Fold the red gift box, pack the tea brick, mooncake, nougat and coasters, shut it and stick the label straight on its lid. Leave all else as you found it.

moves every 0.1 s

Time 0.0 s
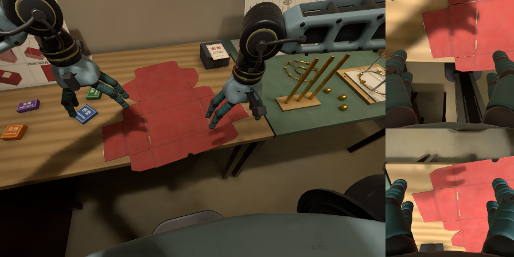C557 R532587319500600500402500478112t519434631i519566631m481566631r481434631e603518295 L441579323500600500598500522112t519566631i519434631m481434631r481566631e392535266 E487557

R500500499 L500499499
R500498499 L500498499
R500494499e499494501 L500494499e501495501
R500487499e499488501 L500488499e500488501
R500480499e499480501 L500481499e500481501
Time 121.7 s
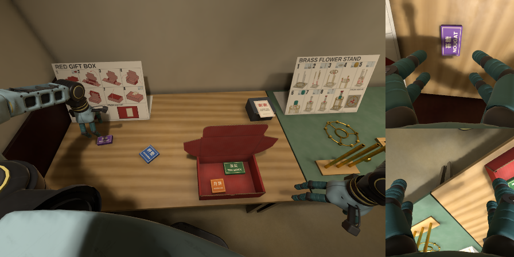C555 R597625274499600500415500553112t519434631i519566631m481566631r481434631e629547208 L392648359492600498520500402061t519538631i519461631m481462631r481538631e393554294 E520554

L501499499
L502499498
hold
hold
hold
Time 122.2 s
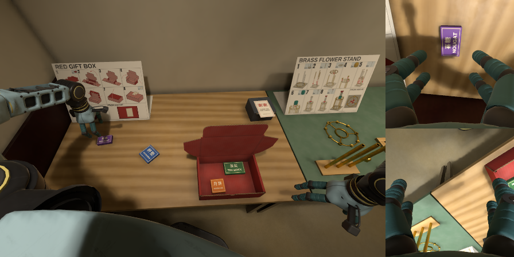C555 R597625274499600500415500553112t519434631i519566631m481566631r481434631e629547208 L392648358492600498520500402061t519538631i519461631m481462631r481538631e392554294 E520554

L500512498t500502500i500499500m500498500r500502500
L500526498
L500535497500501500500
L500536497i500499500
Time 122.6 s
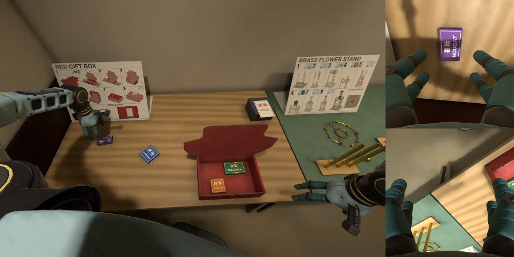C555 R597625274499600500415499553112t519434631i519566631m481566631r481434631e629547208 L393655358492600498520500402063t519540631i519461631m481461631r481540631e395557296 E520554

L500533497
L500528497
L500524498
L500520498
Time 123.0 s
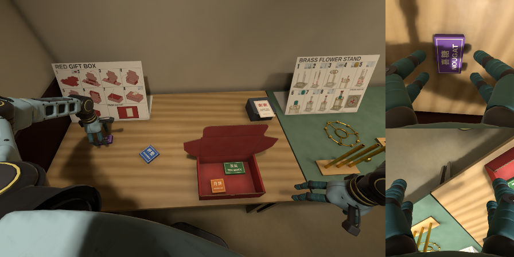C555 R597625274499600500415500553112t519434631i519566631m481566631r481434631e629547208 L392665358492600498519499402063t519540631i519460631m481460631r481540631e398562299 E520554

L500518499
L500516499
L500511499
L500505499
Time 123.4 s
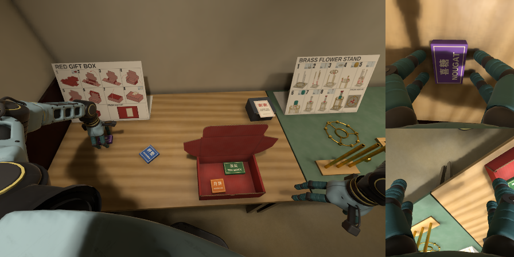C555 R597625274499600500415500553112t519434631i519566631m481566631r481434631e629547208 L392671357492600498519499402063t519540631i519460631m481460631r481540631e401565301 E520554

hold
hold
hold
Lt500495500i500505500m500505500r500495500
hold
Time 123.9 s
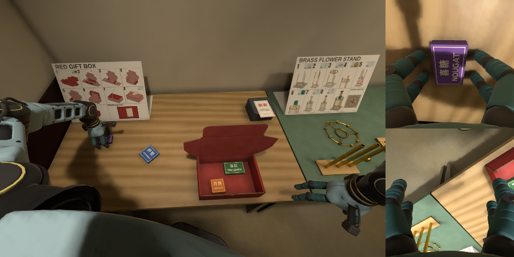C555 R597625274499600500415499553112t519434631i519566631m481566631r481434631e629547208 L392671358492600498519500402063t519539631i519460631m481461631r481539631e401566301 E520554

hold
Lt500495500i500505500m500505500r500495500
Lt500495500i500505500m500505500r500495500
Lt500495500i500505500m500505500r500495500
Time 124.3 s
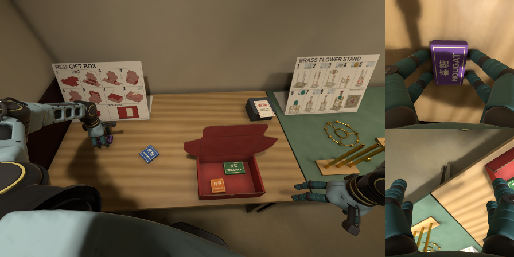C555 R597625274499600500415499553112t519434631i519566631m481566631r481434631e629547208 L392671358492600498519500402054t519534631i519464631m481466631r481534631e401566301 E520554

Lt500495500i500505500m500505500r500495500
Lt500495500i500505500m500505500r500495500
Lt500495500i500505500m500505500r500495500
Lt500495500i500501500m500502500r500498500
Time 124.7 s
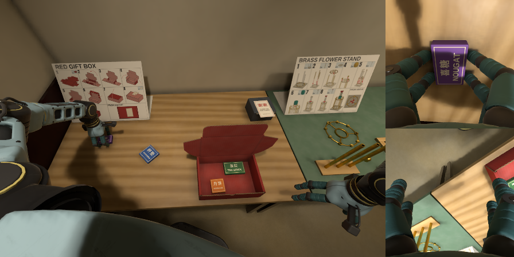C555 R597625274499600500415499553112t519434631i519566631m481566631r481434631e629547208 L392671358492600498519500402046t519530631i519468631m481471631r481529631e401566301 E520554

Lt500495500i500499500m500500499r500500499
Lt500499500i500502500m500503499r500498499
Lt500497499i500508499m500509498r500492498
Lt500494498i500513498m500514497r500487497
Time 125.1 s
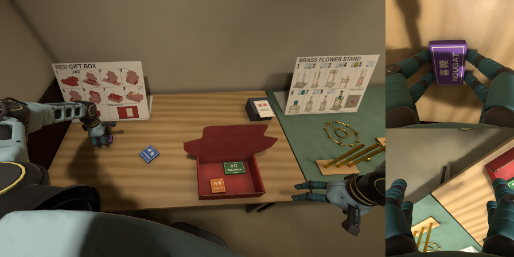C555 R597625274499600500415499553112t519434631i519566631m481566631r481434631e629547208 L392671358492600498519500402044t519528631i519468631m481470631r481529631e401566301 E520554

Lt500491498i500514497m500516497r500485497
hold
hold
hold
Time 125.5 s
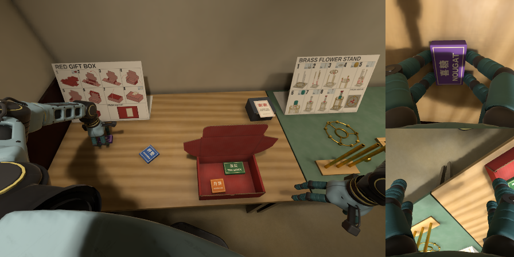C555 R597625274499600500415499553112t519434631i519566631m481566631r481434631e629547208 L392671358492600498519500402039t519526630i519471630m481472631r481527631e401566301 E520554

L504488498
L509475498500501500500
L522468497500507500500
L536469496500513500500
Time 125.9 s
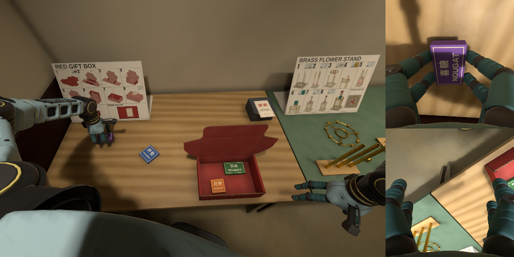C555 R597625274500600500415500553112t519434631i519566631m481566631r481434631e629547208 L397664357492600499515500401039t519526631i519471630m481472631r481527631e398561299 E520554

L549477495500519500500
L557487494500522500500
L561494493500524500500e506497509
L563499492500525500500
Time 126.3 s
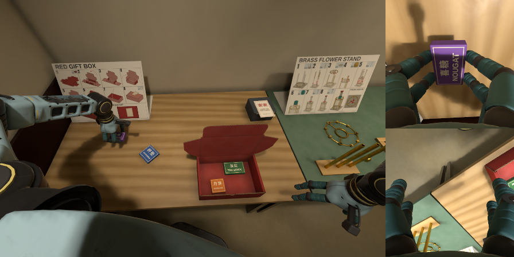C555 R597625274499600500415500553112t519434631i519566631m481566631r481434631e629547208 L416660355491600501490500401039t519526631i519471630m481472631r481527631e397558298 E520554

L562500491500525500500
L562501488500525499500
L561500487500524499500
L558500486500523499500
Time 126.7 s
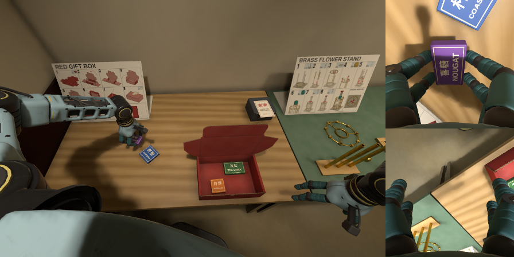C555 R597625274499600500415500553112t519434631i519566631m481566631r481434631e629547208 L436660352492600503462500408039t519526631i519471630m481472631r481527631e400559303 E520554

L541500490500516500500
L522500494500509500500
hold
hold
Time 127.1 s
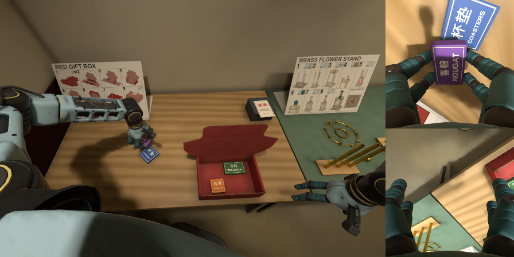C555 R597625274499600500415499553112t519434631i519566631m481566631r481434631e629547208 L444660350492600504452500412039t519526631i519471630m481472631r481527631e403561305 E520554

L500499499
hold
B499496503
B495485511
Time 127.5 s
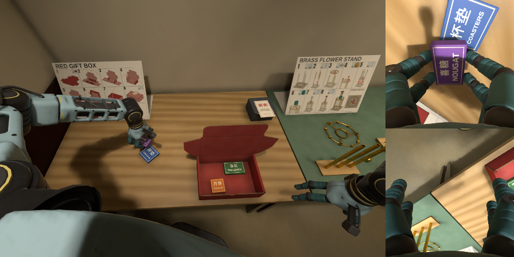C555 R597625274500600500415500553112t519434631i519566631m481566631r481434631e629547207 L445661350493600504452500412039t519526631i519471630m481472631r481527631e404561305 E520554

B491471522
B487459532
B485451538
B484448540
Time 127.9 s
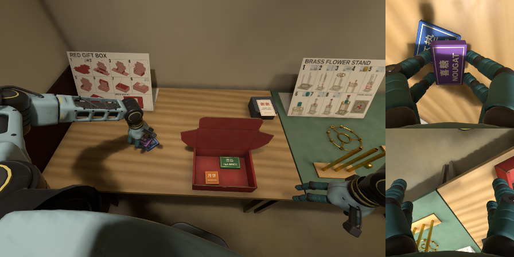C555 R597625273499600500415499553112t519434631i519566631m481566631r481434631e629548207 L445660350492600504452500412039t519526631i519471630m481472631r481527631e404560305 E520554

B485450538
B488458532
B491470523
B495485512
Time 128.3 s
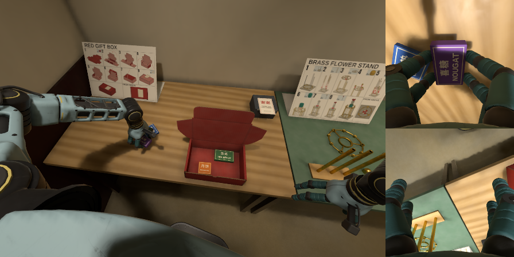C554 R596625275499600500415499553112t519434631i519566631m481566631r481434631e626547209 L443660351492600504452500412039t519526631i519471630m481472631r481527631e401561307 E520554

hold
hold
hold
hold
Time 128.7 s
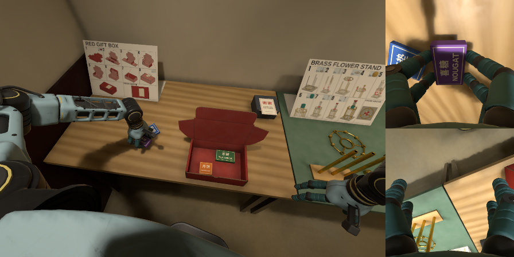C555 R597625274500600500415500552112t519434631i519566631m481566631r481434631e630547207 L445661350493600504452500412039t519526631i519471630m481472631r481527631e404561305 E520554

hold
hold
hold
hold
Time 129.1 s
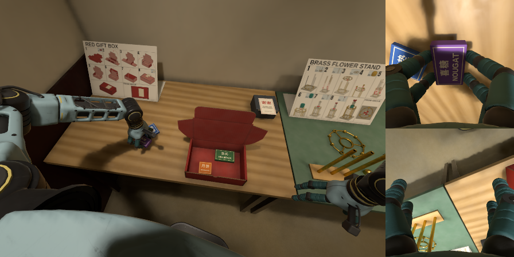C555 R597625274499600500415499553112t519434631i519566631m481566631r481434631e628548208 L444660350492600504452500412039t519526631i519471630m481472631r481527631e403561305 E520554

L501500498500501500500
L514503488500508500500
L528504477500515500500
L539500470500521500500
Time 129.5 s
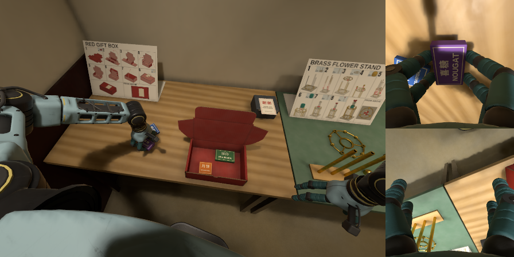C555 R597625274499600500415500553112t519434631i519566631m481566631r481434631e629547208 L450661346493600505443500418039t519526631i519471630m481472631r481527631e404561306 E520554

L543492468500523500500
L543484468500523500500
L542478470500523500500
L542474473500524500500e512495511
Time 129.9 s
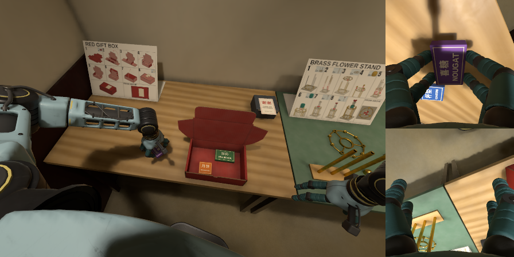C555 R597625274499600500415499553112t519434631i519566631m481566631r481434631e629547208 L464656336494600507423500436039t519526631i519471630m481472631r481527631e406562307 E520554

L544473477500524499500
L546474481499524500500
L549476486499523500500
L551479492499523500500
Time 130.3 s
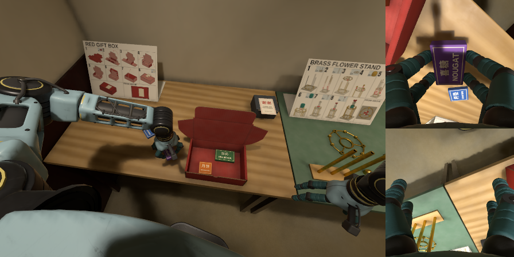C555 R597625274499600500415500553112t519434631i519566631m481566631r481434631e629547208 L480648330496600508408500460039t519526631i519471630m481472631r481527631e413561313 E520554

L553482497500524500500
L553485503500524499500
L554489507500524499500e544500518
L553496510500523499500e548500516
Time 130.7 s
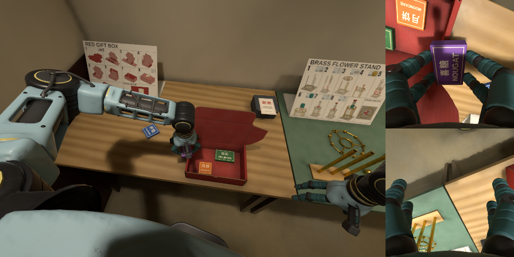C555 R596625274499600500415500553112t519434631i519566631m481566631r481434631e628547208 L498643331499600508401500487039t519526631i519471630m481472631r481527631e426561319 E520554

L553503512500523499500
L548517512500522500500
L541529510500519499500
L531538508501513499500
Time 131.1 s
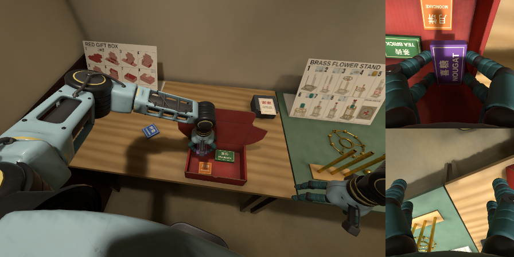C555 R596625274499600500415499553112t519434631i519566631m481566631r481434631e628547208 L514650335500600508401500511039t519526631i519471630m481472631r481527631e442564322 E520554

L521541505
L512539503
L506536501
L502530501
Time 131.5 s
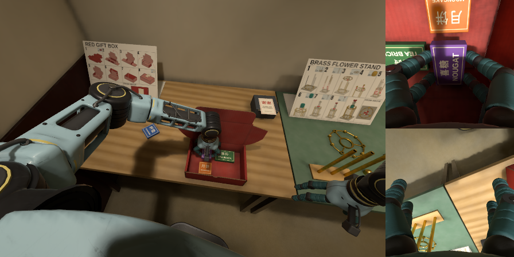C555 R596625274499600500415499553112t519434631i519566631m481566631r481434631e628548208 L519661337501600508401500515039t519526631i519471630m481472631r481527631e451571320 E520554

L500525500
L499520500
L498516499
L498510499
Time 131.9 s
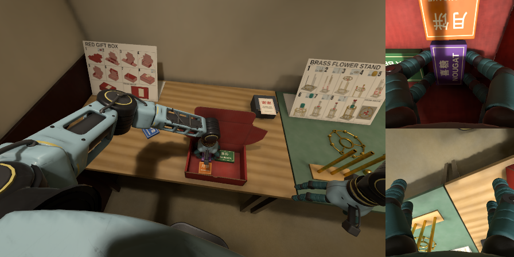C555 R596625274499600500415499553112t519434631i519566631m481566631r481434631e628548208 L519669337501600509401500515039t519526631i519471630m481472631r481527631e453575319 E520554

hold
hold
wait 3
L498499500
hold
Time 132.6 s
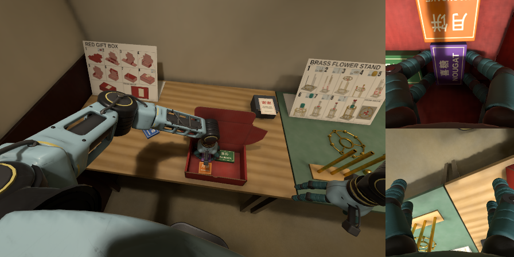C555 R596625274499600500415499553112t519434631i519566631m481566631r481434631e628548208 L519670337501600509401500515039t519526631i519471630m481472631r481527631e454576318 E520554

L498499500
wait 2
Lt500497499i500506499m500507498r500493498
Lt500501500i500501500m500501500r500501500
Lt500502500i500498500m500498500r500502500
Lt500504500i500496500m500496500r500504500
Lt500504500i500495500m500496500r500504500
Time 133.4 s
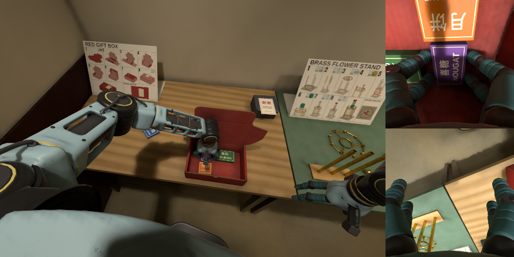C555 R596625274499600500415499553112t519434631i519566631m481566631r481434631e628548208 L519670337502600509401500515045t519530631i519468631m481469631r481530631e453576318 E520554

Lr500503500
Lt500502500i500498500m500498500
hold
Lr500501500
Lt500501500i500501500
L498492499e499494503
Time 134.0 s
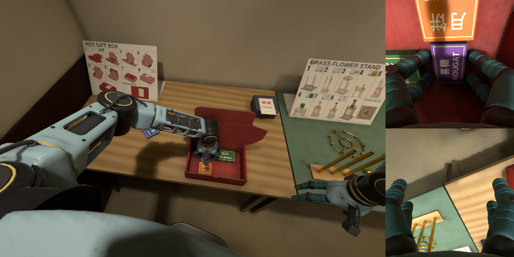C555 R596625274499600500415499553112t519434631i519566631m481566631r481434631e628548208 L519670337502600509401500515050t519532631i519466631m481467631r481533631e453576318 E520554

L497479499e493487506
L493464498e485479509
L486453496r500501500e476474510
L475449492499497500500
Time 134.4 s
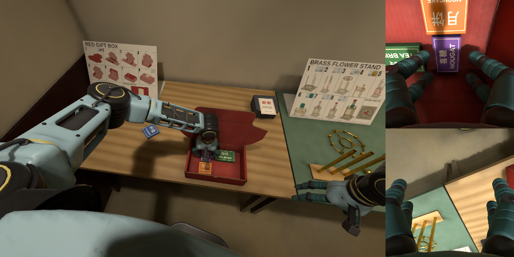C555 R596625274499600500415499553112t519434631i519566631m481566631r481434631e628548208 L517660336502600509401500515050t519533631i519467631m481467631r481533631e449570321 E520554

L463450488499493500500
L451459484498488500500
L441471481498486500500
L435483482497484500500
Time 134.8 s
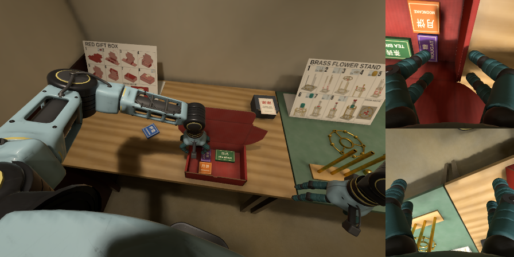C555 R596625274499600500415499553112t519434631i519566631m481566631r481434631e628548208 L503646332502600508400501504050t519533631i519467631m481467631r481533631e431562321 E520554

L431490486497484500500
L430495496497484500500e442487473
L431498508497484501500e449486472
L435501522497483501500
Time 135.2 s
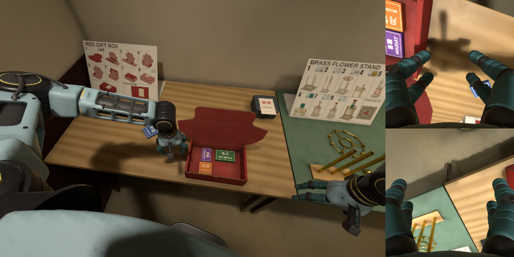C555 R597625274499600500415499553112t519434631i519566631m481566631r481434631e629548208 L481643330501600506401502486050t519533631i519467631m481467631r481533631e411558313 E520554

L441503534497483501500
L449504545498484500500
L455504552499484500500
L460505557499484500500
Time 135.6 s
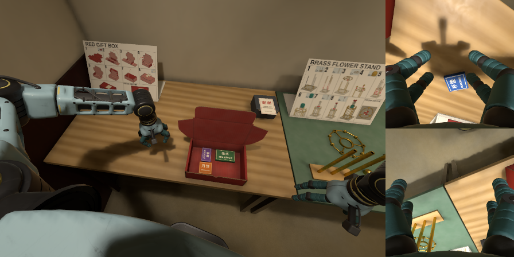C555 R597625274499600500415499553112t519434631i519566631m481566631r481434631e629547208 L463644344500600503406501467050t519533631i519467631m481467631r481533631e404556307 E520554

L463505559499484500500
L466506561499484500500
L470506563499484500500e527506520
L478505552499487500500
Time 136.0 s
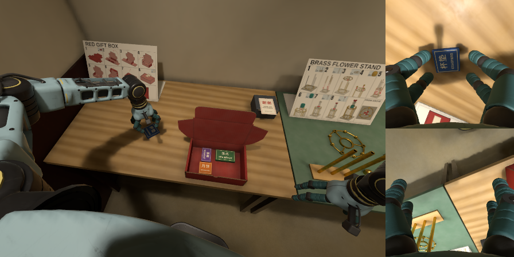C555 R597625274499600500415499553112t519434631i519566631m481566631r481434631e629547208 L452646362500600500412500452050t519533631i519467631m481467631r481533631e408558310 E520554

L487502533500492500500
L495500514501496500500
hold
hold
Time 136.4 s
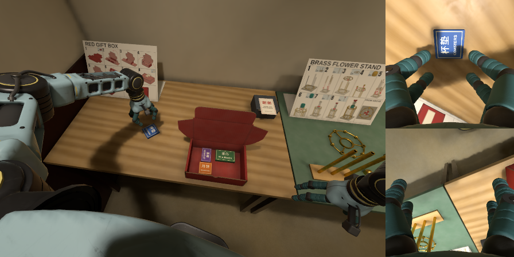C555 R596625274499600500415499553112t519434631i519566631m481566631r481434631e629548207 L448647372501600500417500444050t519533631i519467631m481467631r481533631e413558313 E520554

hold
hold
hold
hold
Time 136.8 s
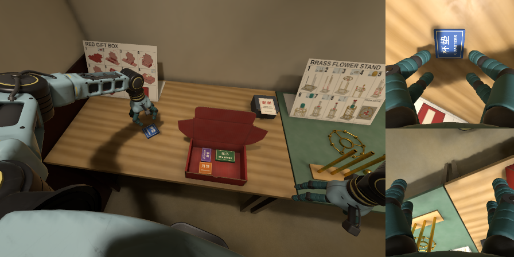C555 R597625274499600500415499553112t519434631i519566631m481566631r481434631e629547207 L448647373500600500417500444050t519533631i519467631m481467631r481533631e413558313 E520554

L501500499
hold
hold
hold
L499506499t500507500i500494500m500494500r500506500
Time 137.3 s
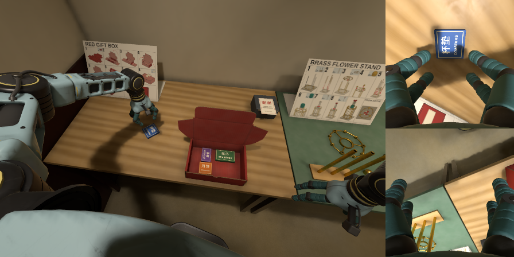C555 R597625274499600500415499553112t519434631i519566631m481566631r481434631e629547208 L448648373500600500417500444050t519533631i519467631m481467631r481534631e413559313 E520554

L499513499t500518500i500482500m500482500r500518500
L499518499t500519500i500481500m500481500r500518500
L498520499t500513500r500514500
L498520499i500493500
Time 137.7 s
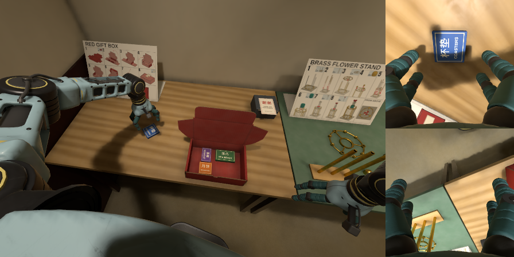C555 R597625274499600500415499553112t519434631i519566631m481566631r481434631e629547208 L448654373500600500417500444086t519552631i519449631m481449631r481551631e415561314 E520554

L498520499
L499519499500499500500
L499520498
L499519499
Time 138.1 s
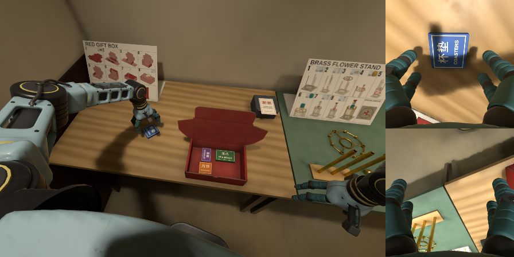C555 R597625274499600500415499553112t519434631i519566631m481566631r481434631e629547208 L447661373500600499418500443089t519552631i519447631m481448631r481552631e418565314 E520554

L499519498
L500519499
L499519499
L500519499
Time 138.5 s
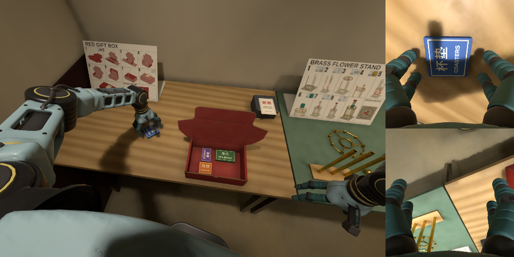C555 R597625274499600500415499553112t519434631i519566631m481566631r481434631e629547208 L447667373500600499418500443089t519552631i519447631m481448631r481552631e421569315 E520554

L499517499
L500512499
hold
hold
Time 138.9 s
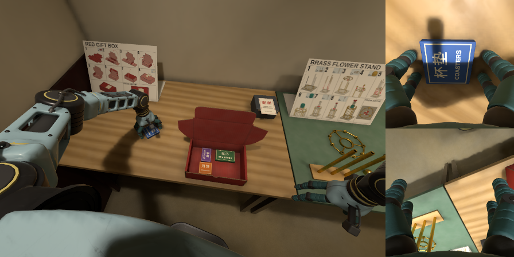C555 R597625274499600500415499553112t519434631i519566631m481566631r481434631e629547207 L447671373500600500418500443089t519552631i519447631m481448631r481552631e423572315 E520554

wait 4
L499499499
hold
L499499498
hold
hold
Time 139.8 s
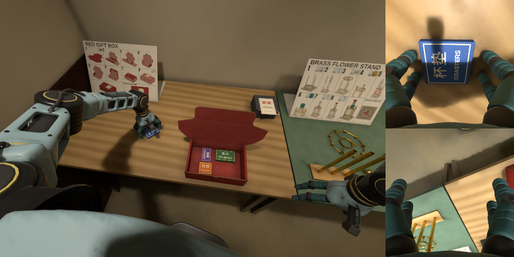C555 R597625274499600500415499553112t519434631i519566631m481566631r481434631e629547208 L447671372500600500418500443089t519552631i519447631m481448631r481552631e423572315 E520554

L500499499
hold
Lt500494500i500505500m500505500r500495500
hold
Lt500494500i500505500r500495500
Lt500494500i500505500m500505500r500495500
Lt500494500i500505500m500505500r500495500
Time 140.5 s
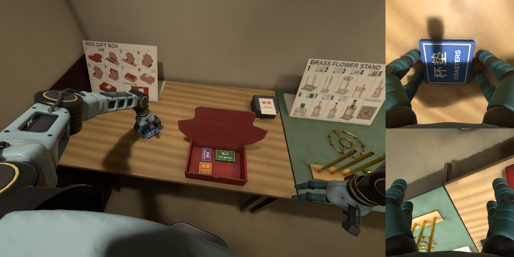C555 R597625274499600500415499553112t519434631i519566631m481566631r481434631e629547208 L447671373500600500418500443077t519545631i519452631m481452631r481547631e423572315 E520554

Lt500494500i500505500m500505500r500495500
Lt500494500i500505500m500505500r500495500
Lt500495500i500505500m500505500r500495500
Lt500499500i500501500m500501500r500495500
